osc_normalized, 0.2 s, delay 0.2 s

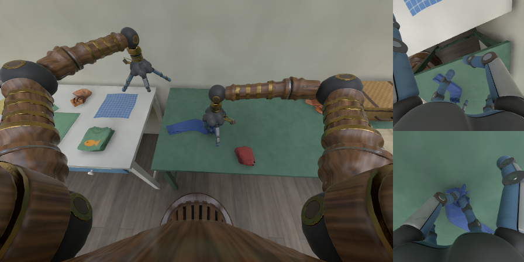R 585 -102 856, 0 -3 -100, -18 98 -3, 0, tips 0 -8 180, 115 0 177, 1 11 180, -129 0 171. L 827 323 988, 0 0 -100, 94 35 0, 36, tips 0 28 179, 146 0 157, 0 -28 179, -146 0 157. Base. Head 0 56. Camera 109 1 1546, 55 0 -83, 1 -100 0

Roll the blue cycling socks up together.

[0.015, 0.016, -0.009, -0.048, 0.000, -0.212, 1.00, 0.000, 0.000, 0.000, 0.000, 0.000, 0.000, 0.000, 0.000, 0.000, 0.000, 0.000, 0.000, 0.001, 0.002, -0.001, 0.000, 0.000, 0.000, 0.63, 0.000, 0.000, 0.000, 0.000, 0.000, 0.000, 0.000, 0.000, 0.000, 0.000, 0.000, 0.000, 0.000, 0.000, 0.000, 0.000, 0.000]
